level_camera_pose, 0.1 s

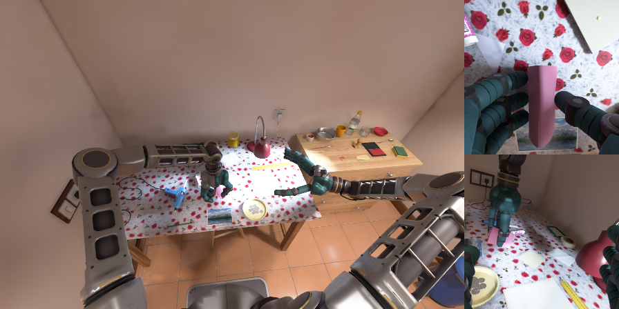R 281 792 630, -93 7 37, 34 -29 90, 202, tips 0 -119 232, 37 116 235, 0 116 235, -37 116 235. L -92 974 608, 1 100 1, 100 -1 5, 41, tips 0 36 232, 37 -34 234, 0 -34 234, -37 -34 235. Camera 1766, 0 72 70, 100 0 0
R570698407407507537534471590202t500500500i500500500m500500500r500500500 L477743402501600501600499505041t500500500i500500500m500500500r500500500

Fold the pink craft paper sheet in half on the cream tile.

L477744402501600501600499505042i500501500r500501500
